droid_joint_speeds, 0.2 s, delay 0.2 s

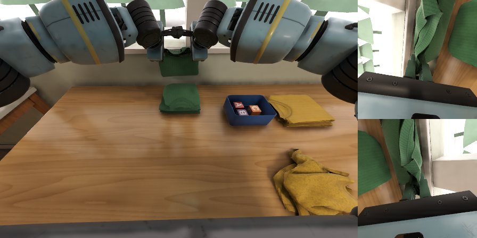R joints 137 18 -97 73 60 -58 -30, 762 -71 215, 79 11 -60, 60 8 80, 10. L joints 137 16 -97 72 60 -58 -29, 761 55 217, 79 -11 -60, -60 8 -80, 9. Torso joints 321. Base. Head -1 50. Camera 219 -2 417, 65 -2 -76, -2 -100 0

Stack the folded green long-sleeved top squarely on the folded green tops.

[-0.11, 0.03, -0.03, 0.04, -0.25, 0.14, 0.17, 0.95, -0.10, 0.01, -0.04, 0.01, -0.21, 0.15, 0.10, 0.96, 0.000, 0.000, 0.000, 0.00, 0.00, 0.00]
